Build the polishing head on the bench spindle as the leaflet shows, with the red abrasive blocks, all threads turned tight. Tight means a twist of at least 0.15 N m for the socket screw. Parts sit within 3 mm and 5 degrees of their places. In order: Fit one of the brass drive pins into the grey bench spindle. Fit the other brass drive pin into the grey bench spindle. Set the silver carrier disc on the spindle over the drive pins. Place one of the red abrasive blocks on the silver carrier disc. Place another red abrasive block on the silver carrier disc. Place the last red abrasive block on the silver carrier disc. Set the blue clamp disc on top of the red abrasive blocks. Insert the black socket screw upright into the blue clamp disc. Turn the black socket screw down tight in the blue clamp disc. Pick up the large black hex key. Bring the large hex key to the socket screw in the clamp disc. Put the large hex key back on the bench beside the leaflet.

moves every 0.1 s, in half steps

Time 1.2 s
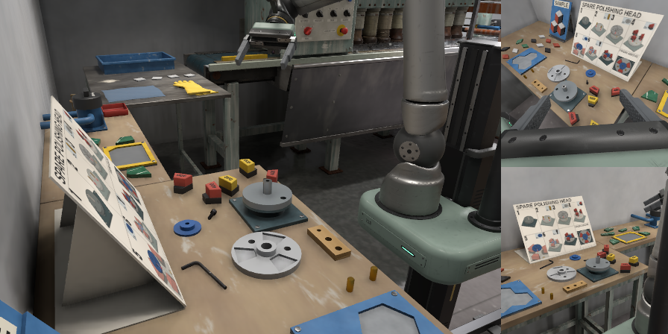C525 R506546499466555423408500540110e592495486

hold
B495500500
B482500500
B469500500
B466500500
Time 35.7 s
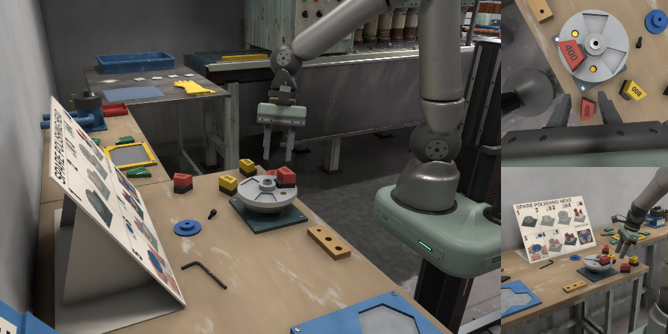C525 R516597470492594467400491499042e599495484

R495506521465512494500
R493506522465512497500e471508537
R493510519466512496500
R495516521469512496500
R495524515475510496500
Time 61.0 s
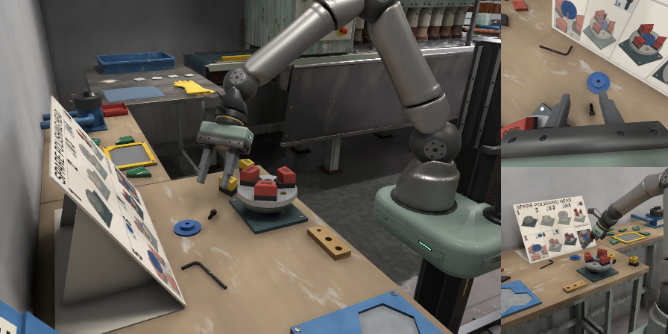C525 R478599436476578442408501540045e570507494

R428540447491482505500
R439544453491484505500e416564514
R462544473494490503500
R482538489497496503500
R496522496
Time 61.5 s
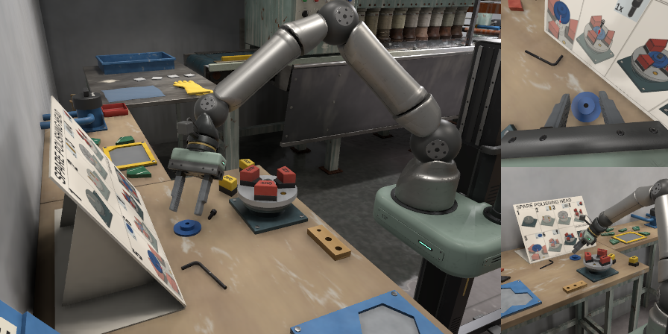C525 R467610427480574436405500530045e551521496

hold
R501500501
hold
R499502501500500500503
R500514500
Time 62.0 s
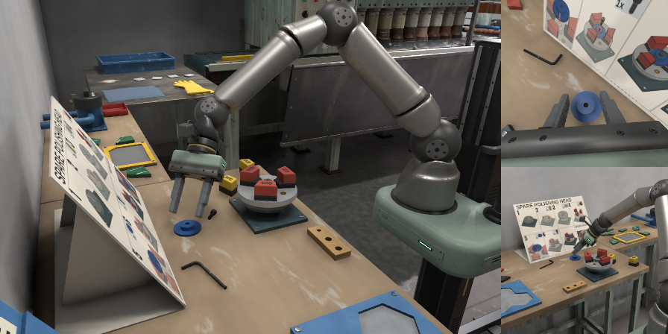C525 R467610427479574436405500531048e550521497

R500528500
R500532500
R500526500
R500514500
hold
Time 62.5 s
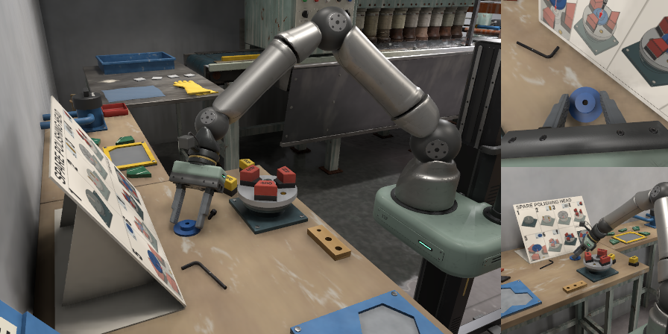C525 R467617427479574436405500530048e548524498

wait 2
R500500500500500500460
R500500500500500500460
R500500500500500500460
R500500500500500500490
R501486501500500500490
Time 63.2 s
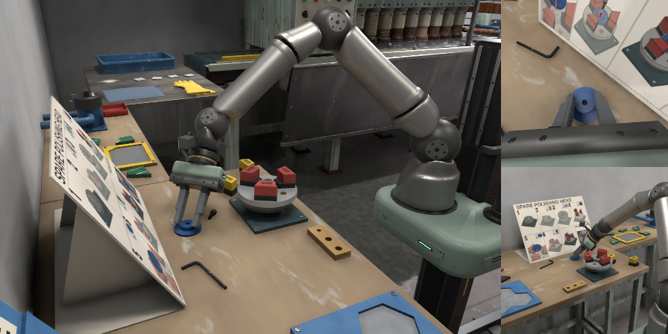C525 R467617427479574436405500530031e548524498

R503464503500500500490
R513438505500502500500
R529420511500504500500
R551420521500508500500
R571434530500510500500
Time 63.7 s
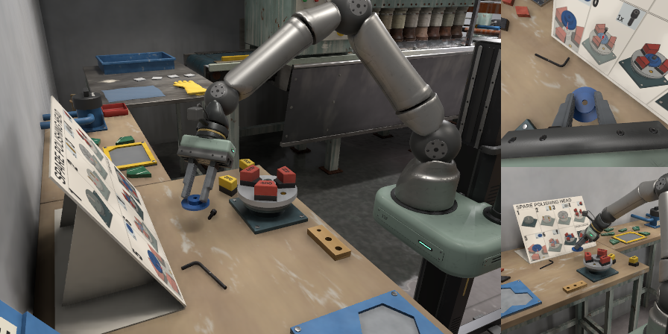C525 R473600430477574437406500534031e560513496

R583448535499510499500
R589458538499512499500e606446498
R592464538500512500500e613450484
R594466539500512500500
R589474536500512500500
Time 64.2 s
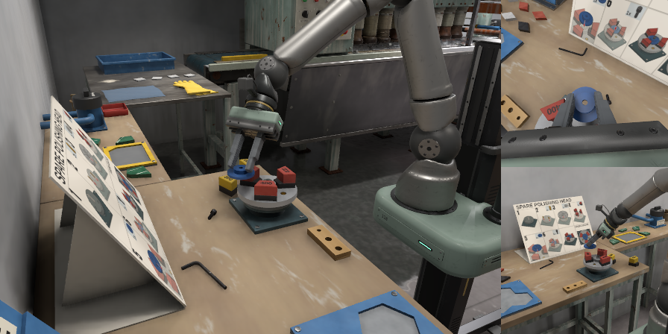C525 R495589440470574440410499543031e591498492

R578488532500510500500
R554506524500506500500
R525522513
R506524503500500497500
R501512499
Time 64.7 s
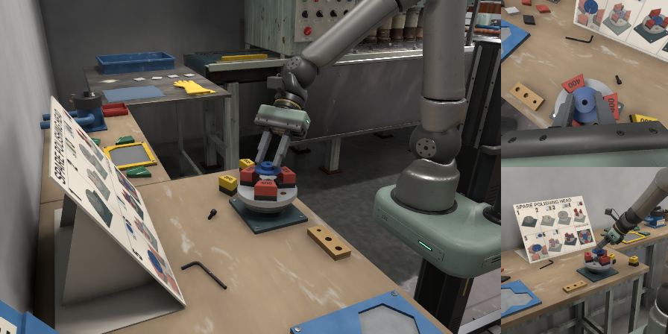C525 R509590446467574442413500549031e603495484

hold
R500500500
hold
R499504501
R499514501
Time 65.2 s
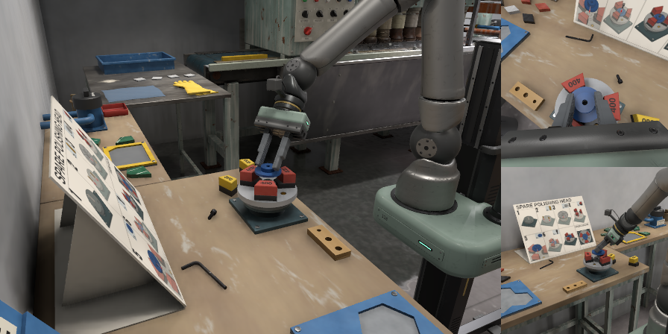C525 R509591446467575442413500549031e602495484

R499522501500502503500
R500524500
R503522500500500500500
R500520503
R500514500
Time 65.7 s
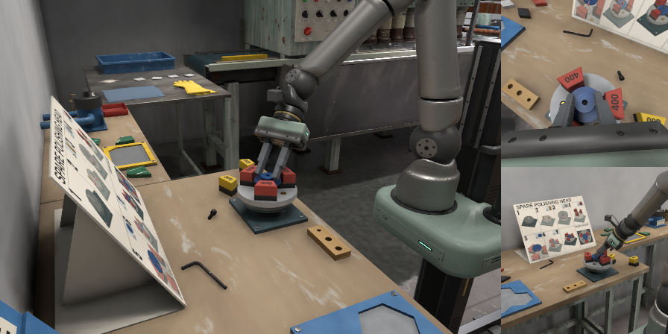C525 R509597446466574442413499550031e598496488

R500506500
hold
hold
R500502500500500500510
R500502500500500500507
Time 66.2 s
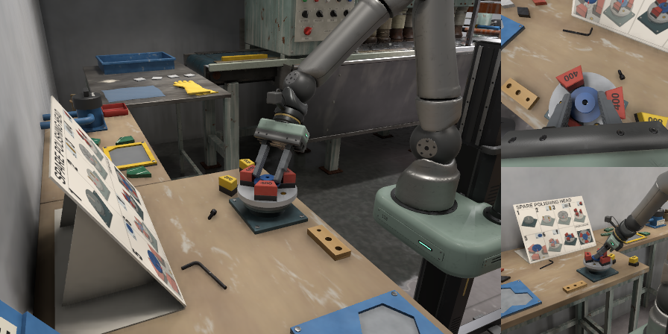C525 R509598446466574442413500550041e597496488

hold
hold
R500488500
R500466500
R492456497506498497500
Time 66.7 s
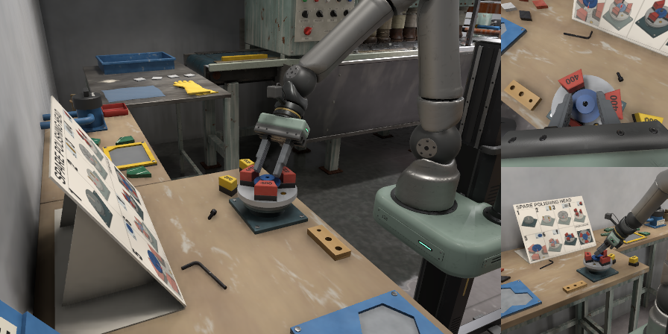C525 R509595446466574442413500550038e600495486

R478460493515496492500
R462478491522496488500
R454500491528496486500
R450514489530494486500
R450518489530494486500
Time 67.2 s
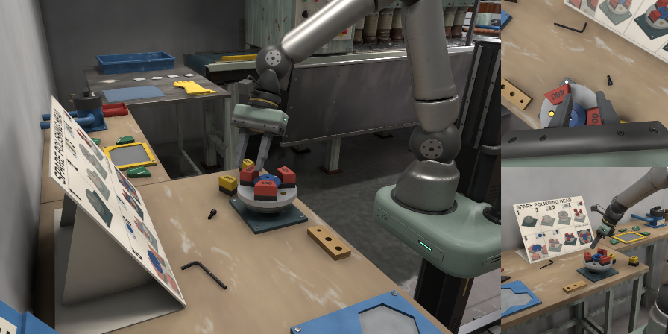C525 R498591443479589460411499545038e590498489

R451516491532494485500
R449518492532496485500
R449518492532496485500
R449516492530494486500
R452524492529494487500e419546473
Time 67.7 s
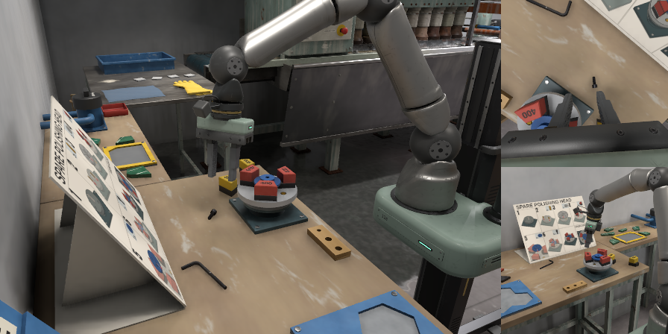C525 R485595441493599485409500541038e567507484

R457538491527494489500e422552471
R468550494522496491500
R485558495512498495500
R496556498
R499548501
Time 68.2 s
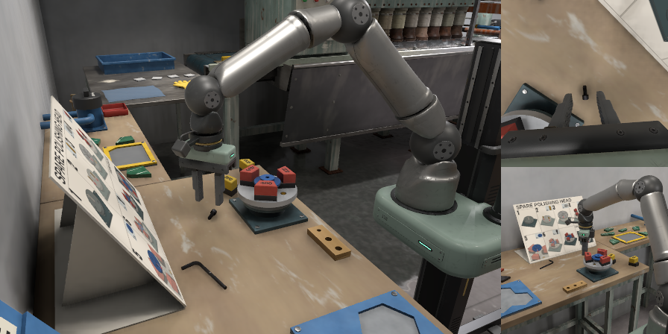C525 R478610439500600500407500538038e553517478

R500532500
hold
hold
hold
R501516499500500500484
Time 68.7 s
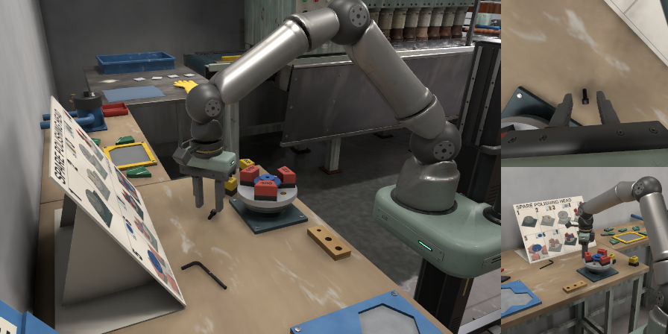C525 R478613439500600500407500538038e552518478

R500530497
R499534499
R499526499
R500514500
hold
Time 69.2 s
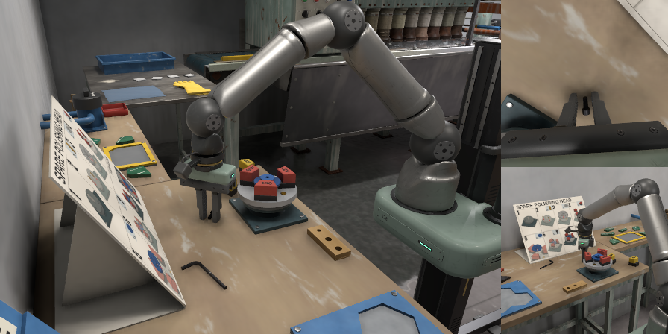C525 R478620439500600500407500538022e549520477

hold
hold
R500500500500500500478
hold
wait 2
R500496500
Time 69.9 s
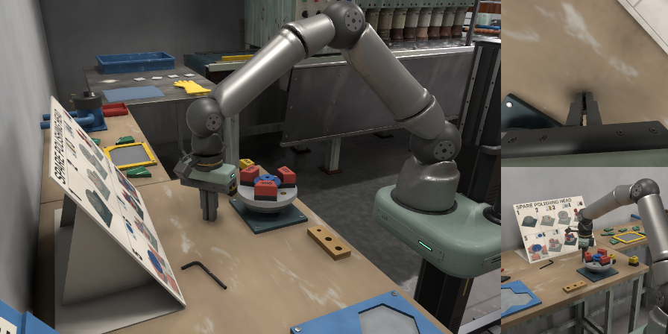C525 R478620439500600500407500538005e549520477

R497480500500502500500
R490464504500506500500e505494509
R474464513500514500500
R456474523500522500500
R445488526500528500500
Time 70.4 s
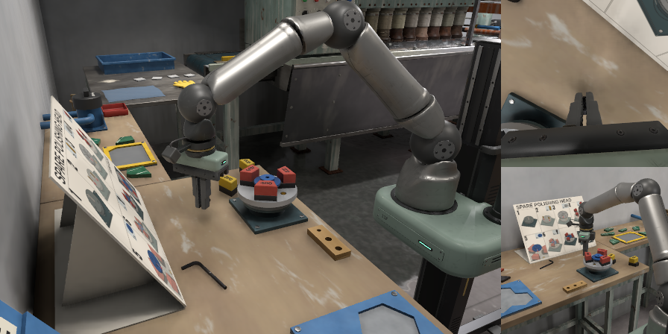C525 R473613442500600500412500547005e549521478

R441498527500532500500
R442506525500530500500
R448510526500526500500
R461520519500520500500
R475528512500514500500
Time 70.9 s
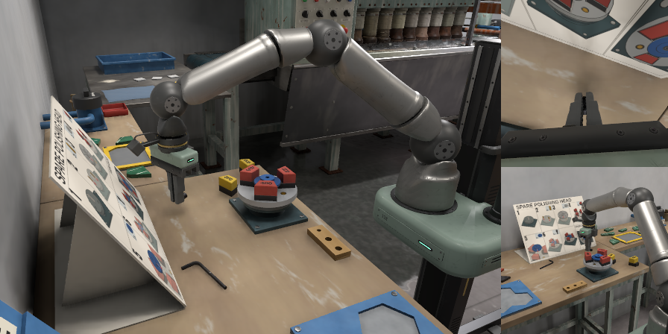C525 R458615448501600500427501568005e540531477

R488530505
R499524501
R501512499500500503500
hold
R500500500500500500500
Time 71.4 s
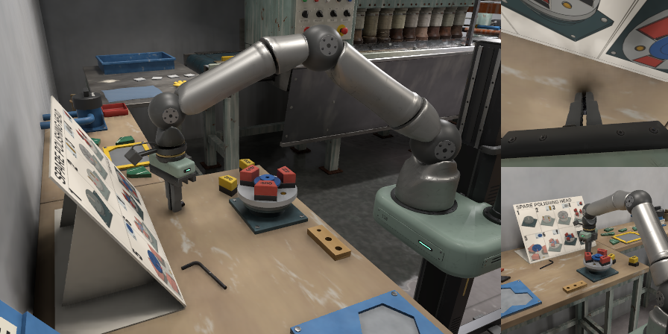C525 R457620449500600500429500570005e539532477

hold
R500500500500500500525
hold
hold
hold
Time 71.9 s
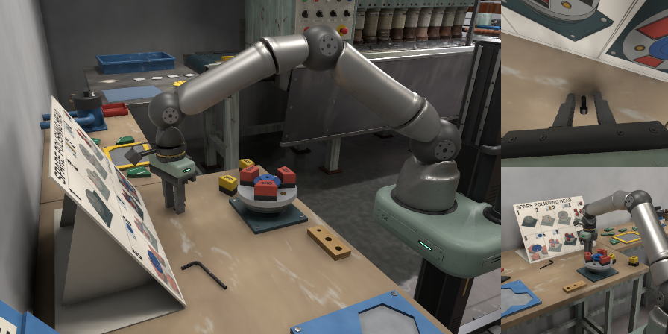C525 R457620449500600500429500570030e539533477

R500498500
R501484501496500504500
R503470503490500509500
R505470506482500516500e533460543
R507478507478500523500
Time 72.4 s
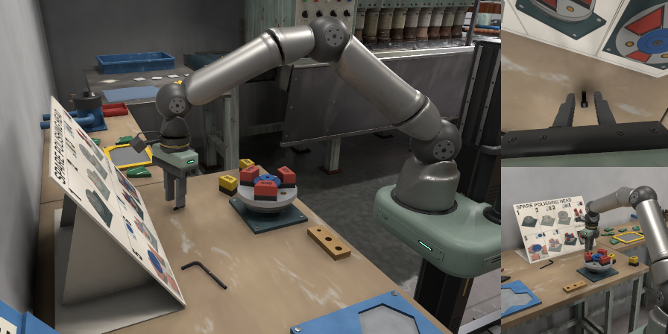C525 R458615449493599492429500570030e543527482

R509480510475500526500
R510480508473500527500
R508484509473500524500
R507488507475500523500
R505500506481500517500
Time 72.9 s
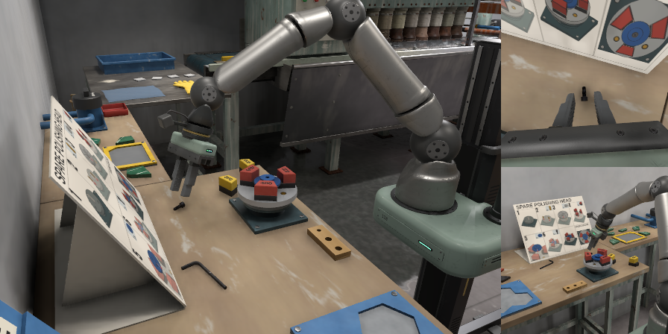C525 R460610452470590469429500570030e555517496

R504510504488500511500
R501510501494500505500
hold
hold
hold
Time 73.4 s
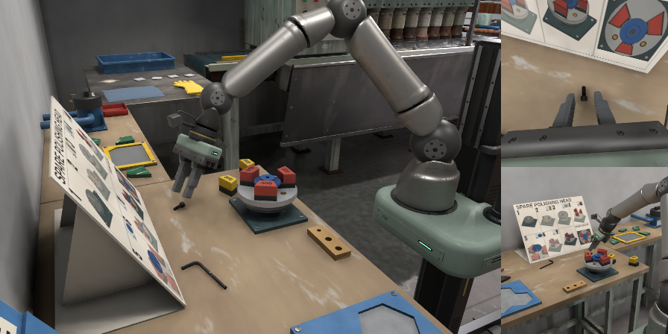C525 R460612452465587464429500570030e556517500

R501514499500504500500
R502528496500508500500
R500532497500506500500
R501526499
R501516501
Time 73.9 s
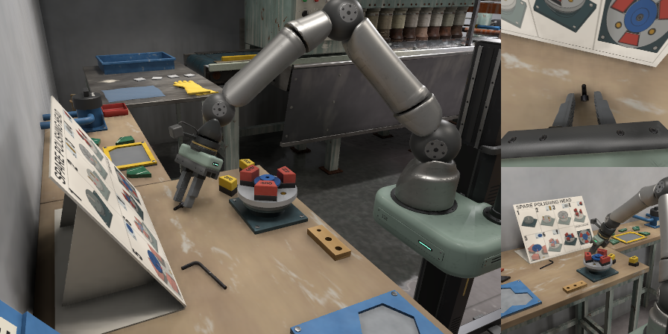C525 R461618452464587466431500573030e554518498

hold
hold
hold
R500500500500502500470
hold
R501500499500500500500
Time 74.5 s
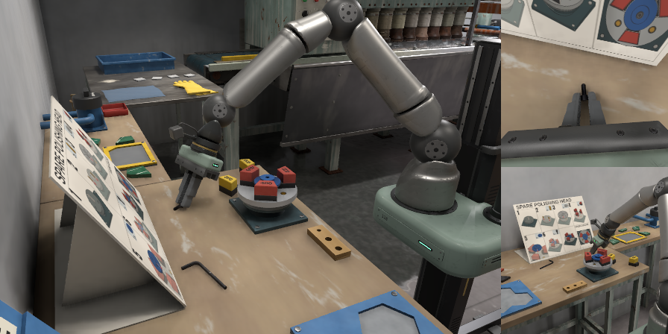C525 R461618452463587466432500573012e554519498

hold
R500496500
R500474500
R501448499501500499500e521482497
R510424499509498498500e535470485
R518412499516496494500
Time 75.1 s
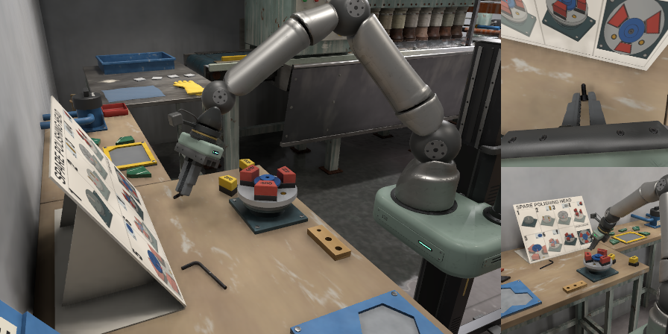C525 R461611452464587467432500573012e558514497

R531424496524492491500
R540450496532492487500
R543472496533492486500
R543486496533490486500
R541490498535490485500
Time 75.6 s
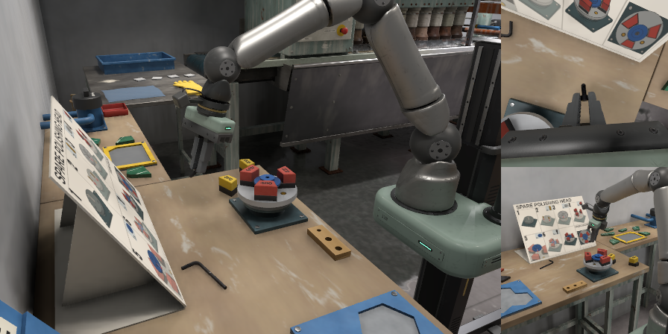C525 R471595451475596488426489566012e566508485

R543490496535492485500
R543490496535492485500
R544490498533490483500
R543490496532490482500
R543490496531490480500
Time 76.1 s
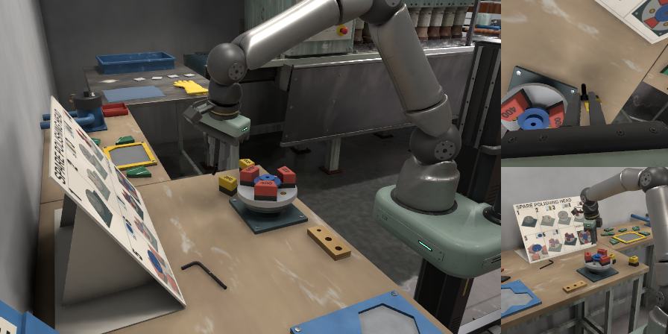C525 R483593450489598518418481554012e567507476

R543488496531492480500
R544488498529492479500e487510480
R544488495531492477500e484510479
R544488495531492477500e486512475
R544486495529492476500
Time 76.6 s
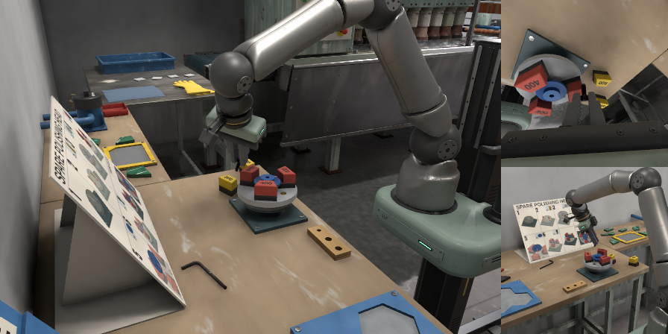C525 R496589449506588548410484540012e564510469

R543486496528492474500
R543484494527494476500
R543486494527494476500
R540496496525494477500
R533510497522496480500e493514463
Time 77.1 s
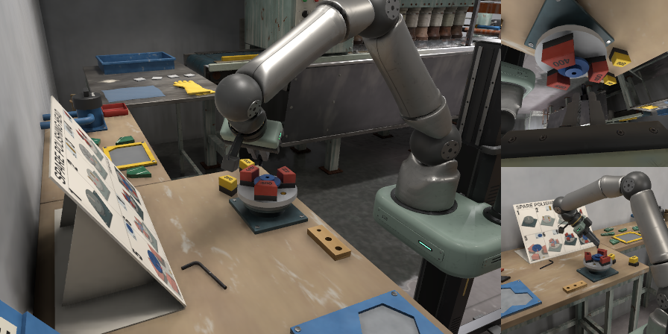C525 R507585448520570569405496532012e561513462

R521524497515498487500e498512462
R510528496e500508470
R503520500501500499500e501504486
Re500502494
hold
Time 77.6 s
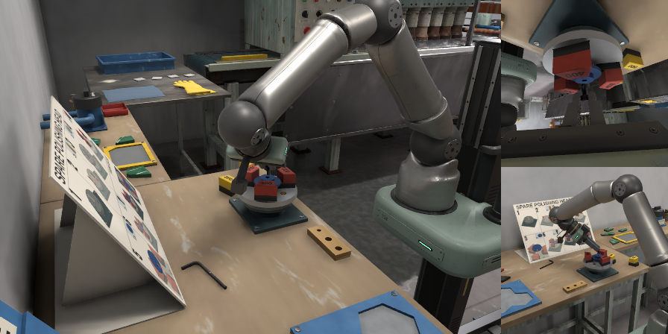C525 R510590448524563574405500531012e561515455

hold
R499504501
R496510501501500501500
R497514500
R500516500
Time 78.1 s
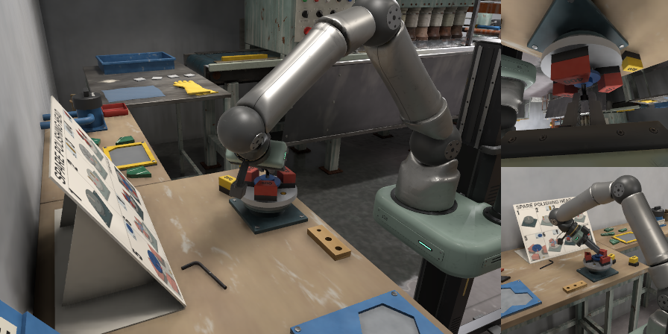C525 R510593448523563574405499531012e560516455

R500518500
R500518500
R500512500
hold
hold
R499500501500500500510
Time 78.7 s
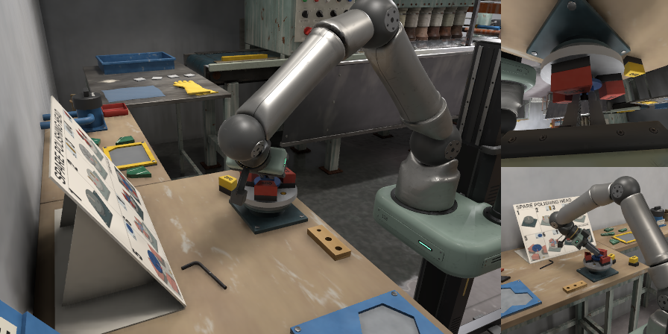C525 R510596448523563574405499531012e559517454

hold
hold
hold
R500496500500498500500
R500482500494496500500
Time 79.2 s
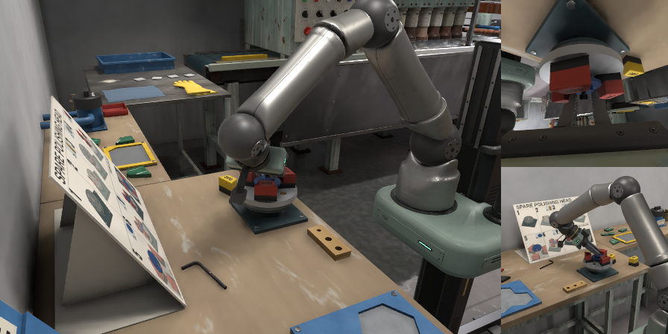C525 R510595448523563574405499530022e559517454

R500470500487494501500
R500476500476492500500
R501492499467490500500
R501504501466488501500
R501508501464486503500
